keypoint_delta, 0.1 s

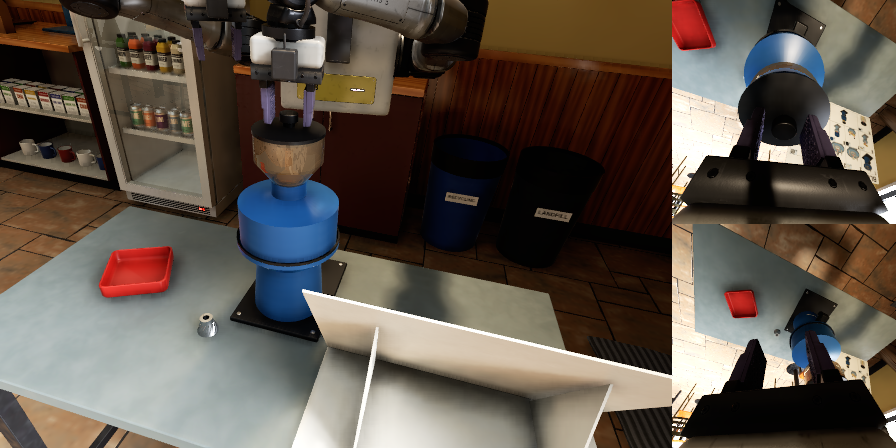R -199 128 740, 0 100 0, 94 0 34, 50. L -58 176 567, 0 100 0, 100 0 -4, 46. Camera 552, 3 54 84, 100 -6 0

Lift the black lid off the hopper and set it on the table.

R500500500 L500504500
